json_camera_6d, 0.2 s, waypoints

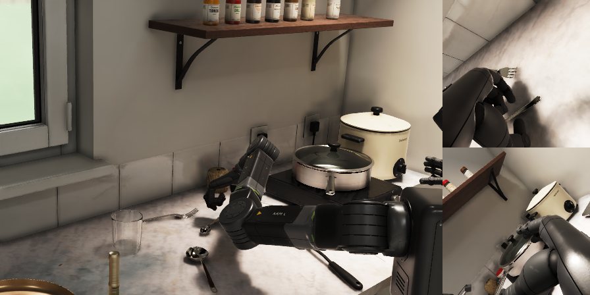R 542 62 1657, -92 -19 34, 39 -42 82, 96, tips 15 -12 123, 21 106 124, 4 106 125, -13 107 122, -28 104 102. L -1 188 1799, -12 99 10, 94 15 -31, 14, tips 17 -26 107, 17 -68 108, 6 -43 75, -10 -40 66, -22 -39 59. Camera 740, 6 -95 -29
{"right": {"position": [0.542, 0.062, 1.657], "rotation": [0.013, -0.887, -0.461, 0.390, -0.420, 0.819], "gripper": 0.096, "thumb": [0.015, -0.012, 0.123], "index": [0.021, 0.106, 0.124], "middle": [0.004, 0.106, 0.125], "ring": [-0.013, 0.107, 0.122], "little": [-0.028, 0.104, 0.102]}, "left": {"position": [-0.001, 0.188, 1.799], "rotation": [0.322, -0.058, 0.945, 0.939, 0.148, -0.311], "gripper": 0.014, "thumb": [0.017, -0.026, 0.107], "index": [0.017, -0.068, 0.108], "middle": [0.006, -0.043, 0.075], "ring": [-0.010, -0.040, 0.066], "little": [-0.022, -0.039, 0.059]}}

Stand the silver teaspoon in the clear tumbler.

{"right": {"position": [0.542, 0.062, 1.657], "rotation": [0.013, -0.887, -0.462, 0.390, -0.421, 0.819], "gripper": 0.096, "thumb": [0.015, -0.012, 0.123], "index": [0.021, 0.106, 0.124], "middle": [0.004, 0.106, 0.125], "ring": [-0.013, 0.107, 0.122], "little": [-0.028, 0.104, 0.102]}, "left": {"position": [-0.005, 0.193, 1.800], "rotation": [0.322, -0.058, 0.945, 0.939, 0.148, -0.311], "gripper": 0.014, "thumb": [0.017, -0.027, 0.107], "index": [0.017, -0.068, 0.108], "middle": [0.006, -0.044, 0.074], "ring": [-0.010, -0.040, 0.066], "little": [-0.021, -0.039, 0.059]}}
